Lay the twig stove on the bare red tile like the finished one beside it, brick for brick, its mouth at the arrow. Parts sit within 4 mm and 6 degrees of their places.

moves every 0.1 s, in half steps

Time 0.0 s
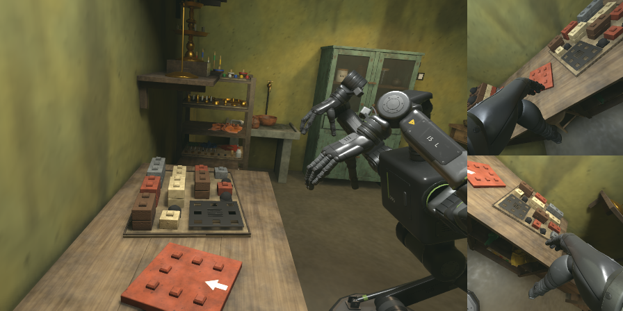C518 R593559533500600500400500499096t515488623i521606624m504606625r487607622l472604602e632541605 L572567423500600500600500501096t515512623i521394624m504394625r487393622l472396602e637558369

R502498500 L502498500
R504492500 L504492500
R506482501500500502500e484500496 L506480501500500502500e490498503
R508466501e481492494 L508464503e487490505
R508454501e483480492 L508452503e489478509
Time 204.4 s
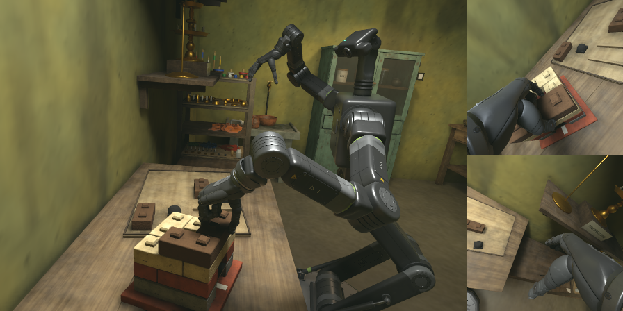C518 R541518595500600500403500523096t515488623i521606624m504606625r487607622l472604602e592512651 L503588401501600504594500466035t514488624i515420626m507455562r490457556l478458551e591573407

L502492500t500501500i500499500
L501484502t500501500i500498500
L499472504t500502500i500498500
L493454511t500507500i500494500m500501503r500501502l500501501
L485440519500498500500m500501507r500503503l500500503
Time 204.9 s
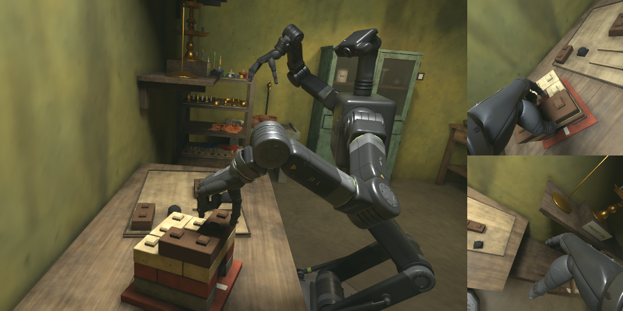C518 R541518595500600500403500523096t515488623i521606624m504606625r487607622l472604602e592512651 L502581402501600504594500466043t514493625i514414626m507456564r490458557l478459552e589570406

L466440537500492500500m500502507r500502506l500501504
L450452554498488500500t501501500m500500506r500501504l501503504e479432487
L442472562498486501500m500500505r500500503l501502505e478436491
L442492564500486502500t500499500r500500502e467464502
L437506567500486502500m500500502r500500502e450500519
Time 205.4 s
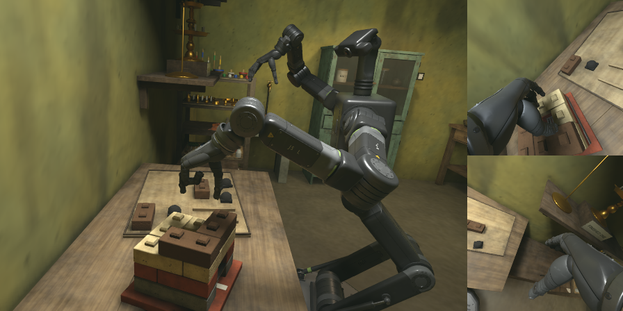C518 R541518595500600500403500523096t515488623i521606624m504606625r487607622l472604602e592511651 L489574415501600503597499476046t515495624i514412626m507457573r490460563l479461558e584556404

L429518576500484502500r500500502l500500501e432528535
L423526582500482502500m500500501r500500502l500500501
L422534586498482501500r500500502
L423538582498484501500
L425542581498484501500
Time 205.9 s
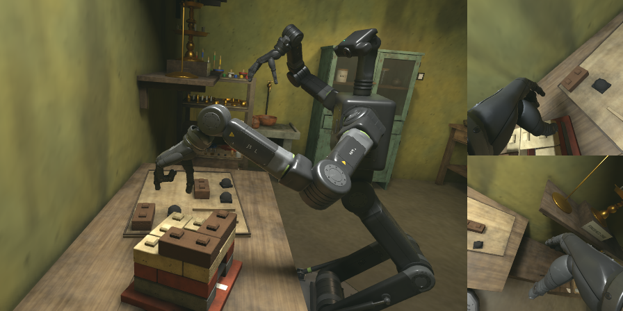C518 R540518595500600500403500523096t515488623i521606624m504606625r487607622l472604602e592511651 L470582435501600502600499491045t515495624i514412626m507457574r490460566l478461559e565565416

L428548579498484501500
L430552578498482501500
L433556575498482501500
L436556571498484501500
L442556564498486501500
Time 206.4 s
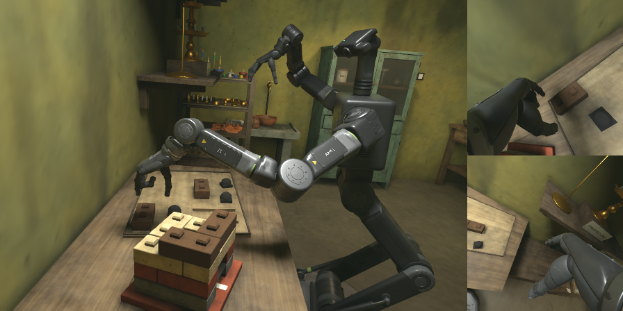C518 R540518595500600500403500523096t515488623i521606624m504606625r487607622l472604602e592511651 L452596454501600500600499505045t515495624i514412626m507457574r490460566l478461560e549571435

L453550552500488502500
L466544539500492502500
L480534524500494502500
L490524514
L497510505
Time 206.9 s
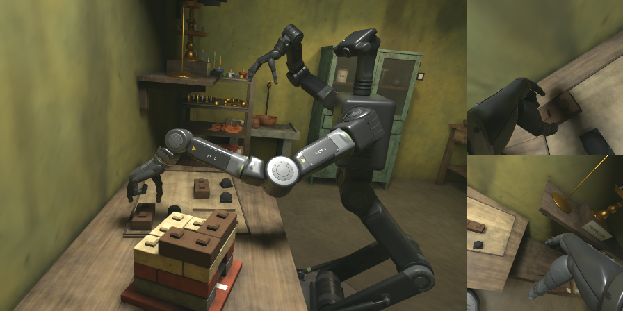C518 R541518595500600500403500523096t515488623i521606624m504606625r487607622l472604602e592511651 L444606461500600500599500511045t515495624i514412626m507457574r490460566l478461559e544573445

hold
L502498500
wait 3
L502496499
hold
L502498499
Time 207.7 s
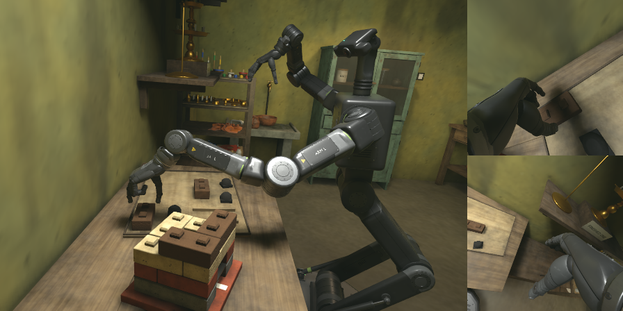C518 R541518595500600500403500523096t515488623i521606624m504606625r487607622l472604602e592511651 L444606461500600500599500511045t515495624i514412626m507457574r490460566l478461560e544574446

hold
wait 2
L502514500500498500500
L500530500
L502542500
L502540500
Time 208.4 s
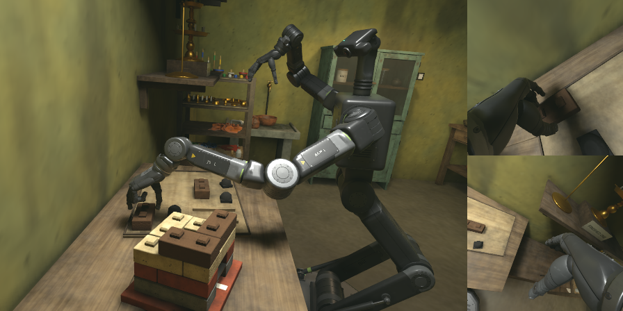C518 R540518595500600500403500523096t515488623i521606624m504606625r487607622l472604602e592511651 L444613461500600500599500512045t515495624i514412626m507457574r490460566l478461560e544576446

L502534500
L502526500
L502514500
hold
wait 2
L502500500t500495500i500504500
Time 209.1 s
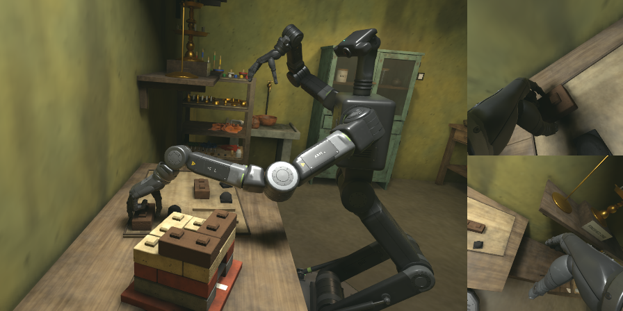C518 R541518595500600500403500523096t515488623i521606624m504606625r487607622l472604602e592511651 L444618461500600500599500512045t515495624i514412626m507457574r490460566l478461559e545578447

Lt500490500i500510500
L502500500t500489500i500510500
Lt500496500i501504500
Lt501481497i502518497m500500498r500499498l501500498
Lt503464491i504535491m500500497r500500497
L501494502t505454485i506544484m500500497r500500497l501500497
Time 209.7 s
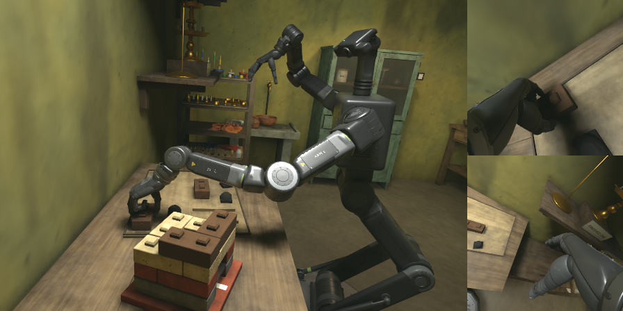C518 R541518595500600500403500523096t515488623i521606624m504606625r487607622l472604602e592511651 L444619461500600500599500512032t515486624i515420625m507457572r490460564l479461558e545578447

L501490502t504457486i506542485m500500497r500500497
L502482500m500500497r500500497l500500498
L502472500t503464490i506537490m500500497r500500497l500500498
L502456500t501471493i505530493m500500497r500500497l500499498
L501448502t500479496i504522496m500500497r500499497l501499498
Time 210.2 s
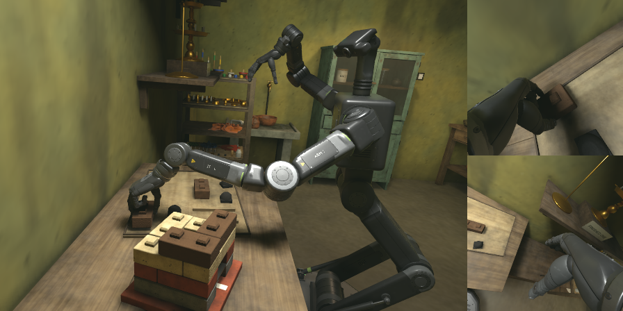C518 R540518595500600500403500523096t515488623i521606624m504606625r487607622l472604602e592511651 L444615461500600500599500512032t516485625i514420625m507457568r490460560l479460554e545577447

L502450500t500484498i503517498m500500497r500499497l500499498
L504464501t500488499i502513499m500500497l500499498
L502480500t500489499i501511499r500499498
Lt501484498i501515498m500499498l500499499
Lt502476495i502523495r499498499
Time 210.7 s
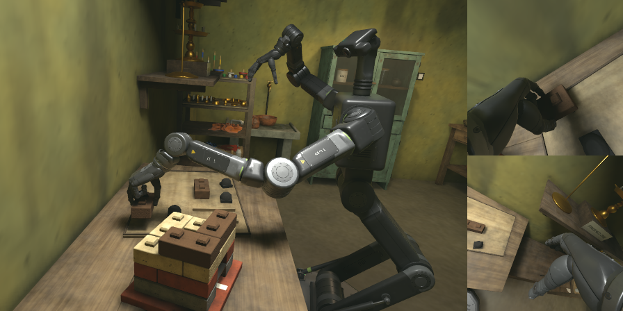C518 R540518595500600500403500523096t515488623i521606624m504606625r487607622l472604602e592511651 L444608461500600500599500512034t515487625i515420626m507456564r490459556l479459552e544574446

Lt502468492i503531492
Lt502467492i503532492m500499500
Lt502468492i503531492 B501496500
Lt502470493i504529493 B503485500
L503492505t502473494i504526494 B507469500
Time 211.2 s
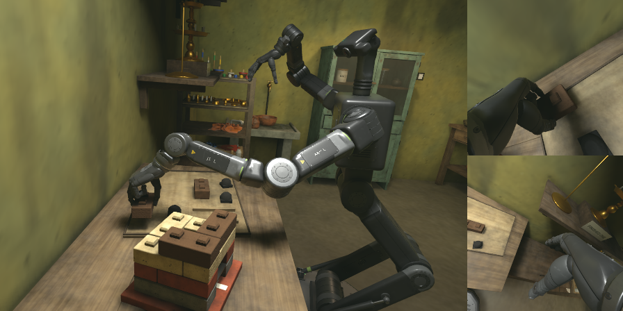C518 R540518596500600501403500523096t515488623i521606624m504606625r487607622l472604602e592511653 L444609462500600501599500512033t515486625i514421625m507455563r490457556l478458551e544574449

Lt502476495i504523495 B510456499
Lt501478496i502521496 B511450499
Lt501479497i502520497 B511451499
B509459499
Lt501479496 B506473500
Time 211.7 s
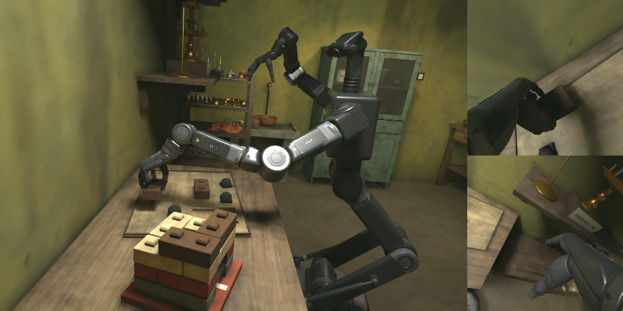C518 R541519625500600499403500523096t515488623i521606624m504606625r487607622l472604602e593511679 L444607491500600499599500511034t515486625i515420625m507455563r490457556l478458551e544574474

Lt502477496i502522496 B502489500
Lt502476495i502524495
Lt502473494i503527494
hold
hold
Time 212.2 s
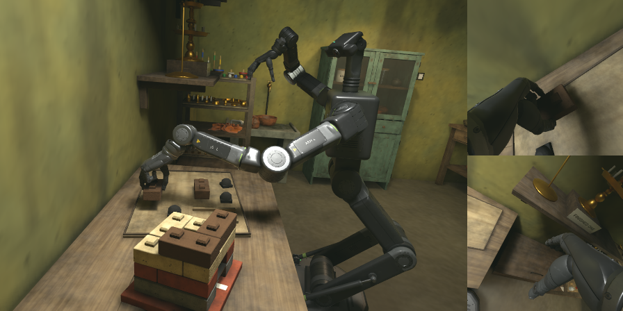C518 R541518624500600501403500523096t515488623i521606624m504606625r487607622l472604602e593511681 L444608491500600500599500512033t515486625i515420625m507455563r490457556l478458551e544575476

hold
hold
hold
hold
Lt502474495i502526495
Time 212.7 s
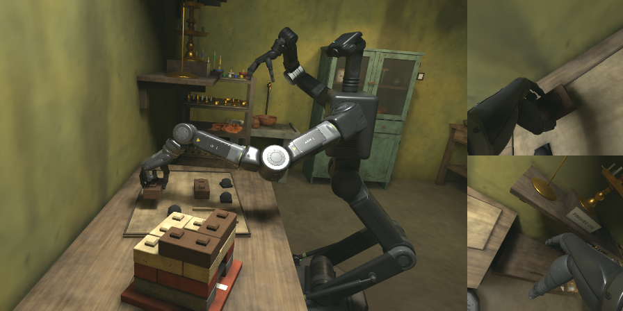C518 R541518626500600500403500523096t515488623i521606624m504606625r487607622l472604602e593511681 L444608492500600500599500512033t515486625i515420625m507455563r490457556l478458551e544574477

hold
L503492503
L504482501t502476495i502524495
L505470495500498500500
L511454480500492500500
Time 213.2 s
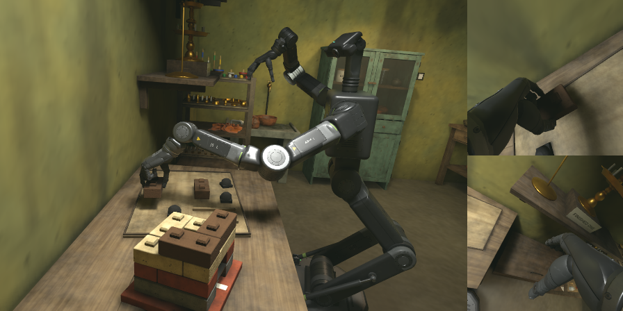C518 R541518626500600500403500523096t515488623i521606624m504606625r487607622l472604602e593511681 L445606492500600500599500512033t515486625i514420625m507455563r490457556l478458551e544574476

L520446466500484500500t502477496i503523496
L532440444500476500500
L542438426500468500500
L549442415500464500500
L550446411500462500500t501476495i502525495
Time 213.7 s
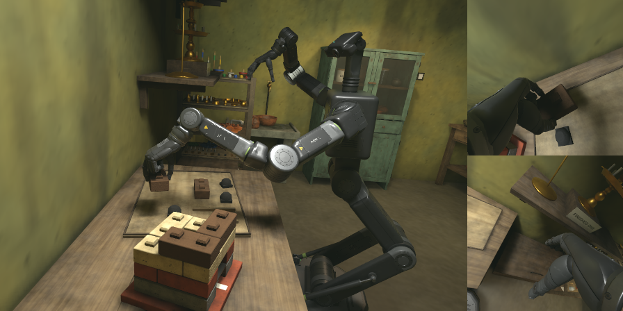C518 R541518626500600500403500523096t515488623i521606624m504606625r487607622l472604602e593511681 L452593477500600500594500534034t516486625i515420625m507455563r490457556l478458551e548571467

L550450409500460500500
L550452409498460500500
L550456409498460500500
L550458409500460500500
L552460408500460500500
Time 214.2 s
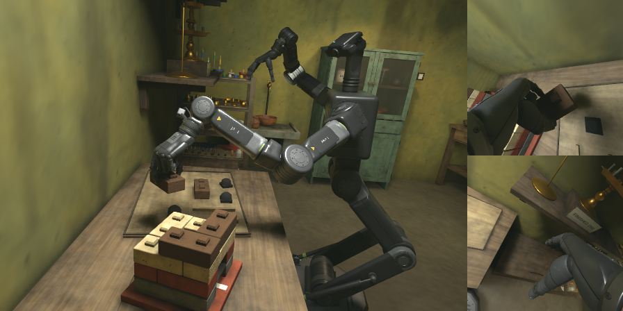C518 R541518626500600500403500523096t515488623i521606624m504606625r487607622l472604602e593511681 L464583453499600500577500564034t516486625i514420625m507455563r490457556l478458551e555567456

L552464409499462498500
L550466409499462498500i504524496
L550468409500460500500e521474470
L549470413500460500500e523474472
L546474416498464500500t501475495i502525495
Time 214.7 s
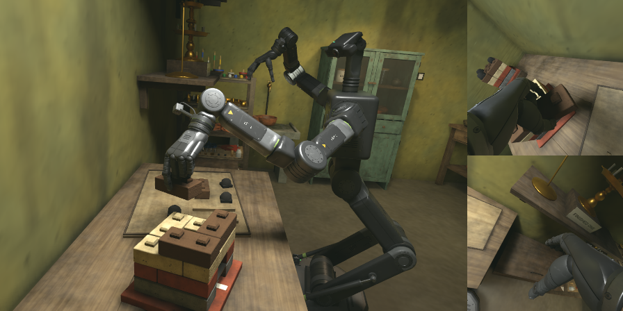C518 R541518626500600500403500523096t515488623i521606624m504606625r487607622l472604602e593512681 L477576430500600500550500586033t515486625i516420626m507455563r490457556l478458551e561562449

L541482430498468500500i502527494
L535490440498474500500t501474494
L524498460500482500500i503526495
L516502475500488500500t502475495
L509500490i503525495
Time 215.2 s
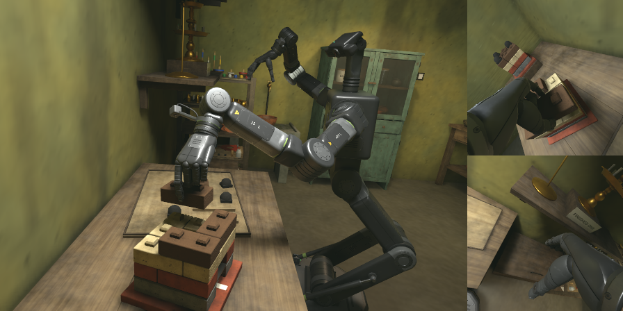C518 R541518626500600500403500523096t515488623i521606624m504606625r487607622l472604602e593512681 L484575416500600500532500595033t515485624i516420626m507455563r490457556l478458551e564559446

hold
L503494503
Li502526495
hold
hold
Lt503474494i502527494
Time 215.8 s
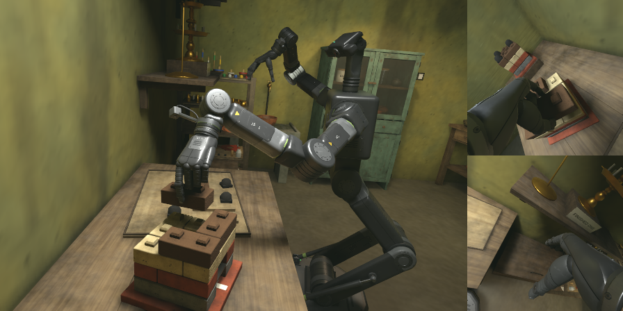C518 R541518626500600500403500523096t515488623i521606624m504606625r487607622l472604602e593512681 L484575415500600500531500595033t515486624i516420626m507455563r490457556l478458551e564559445

L503494503
Lt502475495i501526495
hold
Li502525495
Lt501477496i503524496
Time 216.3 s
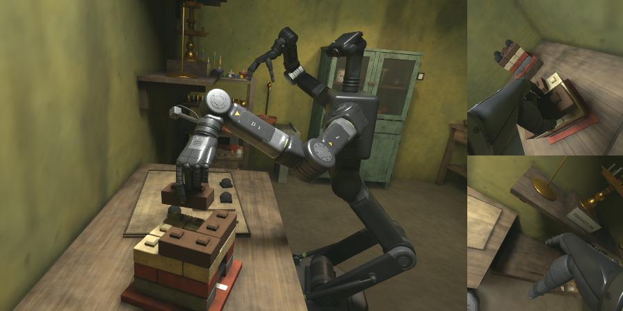C518 R541518626500600500403500523096t515488623i521606624m504606625r487607622l472604602e593512681 L484575415500600500531500595033t516486624i513420625m507455563r490457556l478458551e564559445

Lt501478496i504522496
L503500503500502502500t501479496
L506510501501506504500i503521496
L508522500501506504500t501477496i502524496
L508532500t501474495i502526495
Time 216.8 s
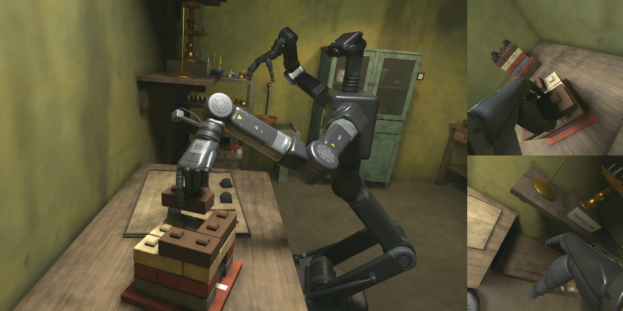C518 R541518626500600500403500523096t515488623i521606624m504606625r487607622l472604602e593512681 L485578415499600500534500594034t516486624i515420625m507455563r490457556l478458551e567561444

L508536502t501473494i503527494
L506530501
L504520501t501474495i503526495
L503512503
L503506503
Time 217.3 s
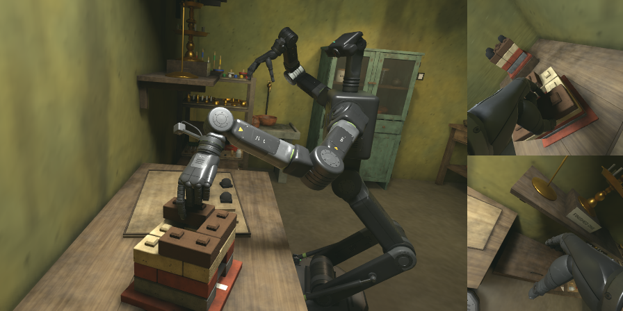C518 R541518626500600500403500523096t515488623i521606624m504606625r487607622l472604602e593512681 L485586415498600500534500594033t515486624i515420625m507455563r490457556l478458551e570564443

L503502503
L501500502t502476495i503525495
L501496502
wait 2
Lt501487498i501513498
Lt499500500i499500500
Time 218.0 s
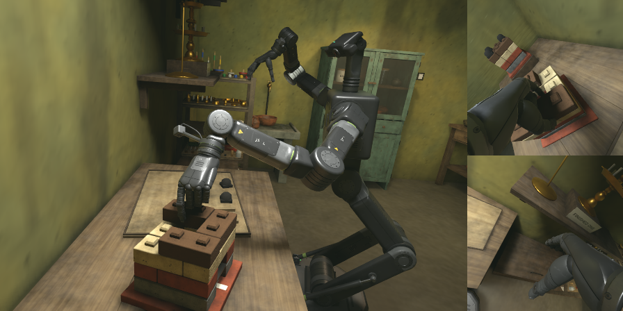C518 R541518626500600500403500523096t515488623i521606624m504606625r487607622l472604602e593512681 L485588415498600500534500594034t516486624i516420626m507455563r490457556l478458551e570564443

Lt500501500i500499500
L504490501t500501500i500499500
L504486501t500502500i500499500
L501480502t500503500i500498500
L501466502t500508500i500492500m500501504r500500503l500501501
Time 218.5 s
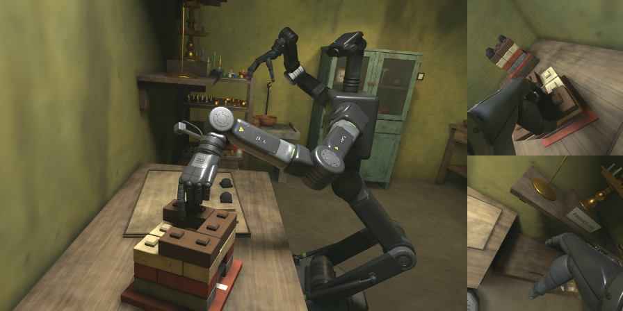C518 R541518626500600500403500523096t515488623i521606624m504606625r487607622l472604602e593512681 L485585415498600500534500594039t515489625i515417626m507455563r490457556l478458551e570563443

L501454502t500506500i500494500m500500506r500501504l501503503
L502446500i500498500m500500506r501503505l501502505
L502448500m500500506r500502505l500501503
L501460502m500501505r500501505l500500502
L501472502r500499503l500500502
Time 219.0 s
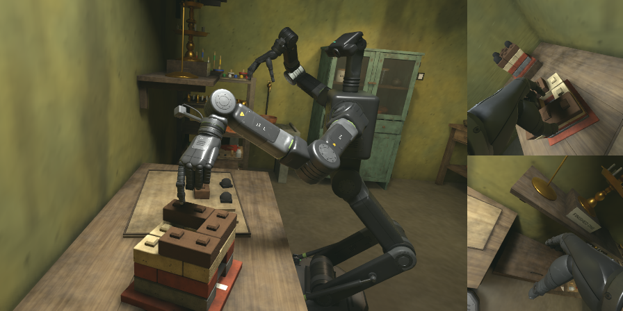C518 R541518626500600500403500523096t515488623i521606624m504606625r487607622l472604602e593511681 L485574415498600501534500594046t515495625i515412626m507456572r490460563l478461556e566560444

Lr500500502
Lm500500501l501500502
Lr500500501
Ll500500502
Ll500500501
B499503500
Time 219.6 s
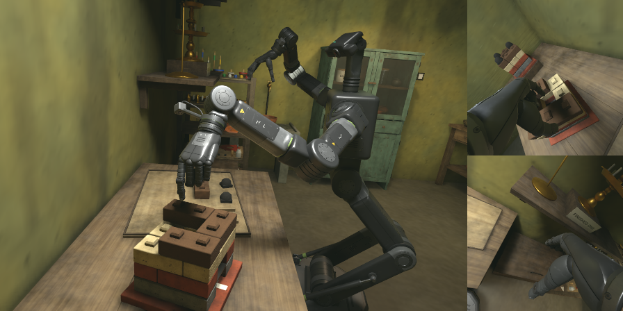C518 R541518626500600500403500523096t515488623i521606624m504606625r487607622l472604602e593511681 L485573415498600501534500594046t515495625i515412626m507456574r490460566l479461559e566559444

B497513500
B494527499
B492540499
B490546499
B490547500
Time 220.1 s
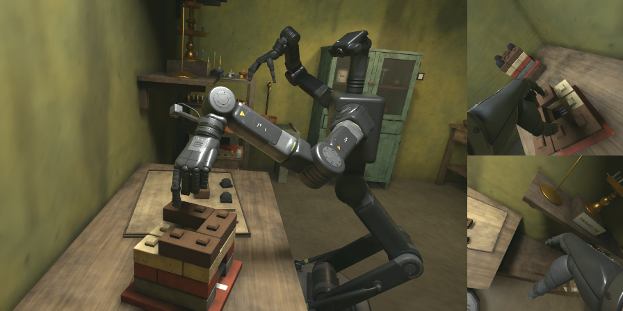C518 R541518610500600500403500523096t515488623i521606624m504606625r487607622l472604602e593511665 L485573400498600500534500594046t515495625i515412626m507456574r490460566l479461559e565559428

B491542499
B493532499
B496518500
L503490513
hold
